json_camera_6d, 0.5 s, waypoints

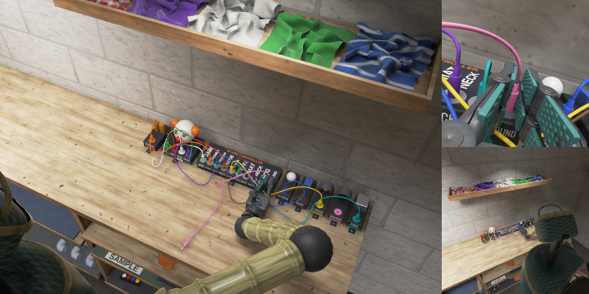R 193 143 1659, 43 -67 60, 90 32 -29, 11. Camera 2249, 0 -66 -75
{"arm": {"position": [0.193, 0.143, 1.659], "rotation": [-0.004, -0.666, -0.746, 0.903, 0.319, -0.289], "gripper": 0.011}}

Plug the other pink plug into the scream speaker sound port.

{"arm": {"position": [0.193, 0.142, 1.657], "rotation": [-0.004, -0.663, -0.748, 0.903, 0.319, -0.288], "gripper": 0.022}}
